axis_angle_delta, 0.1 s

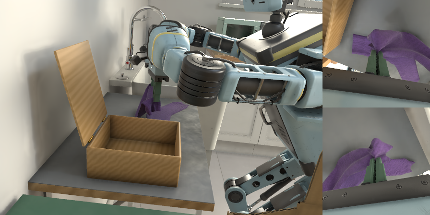R 538 -154 103, 1 1 -100, -40 -91 -2, 2. L 508 81 116, 0 0 -100, 31 -95 0, 3. Base. Camera 449 946 404, 4 -94 -35, -99 -8 9

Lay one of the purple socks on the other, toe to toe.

right position: -1.2 -1.5 1.9; rotation: 0.00 0.00 -1.00 7.0; gripper: 0.1
left position: 3.0 -0.3 1.0; rotation: -0.11 -0.99 -0.13 0.3; gripper: 0.0
base: 0.0 0.0 0.0
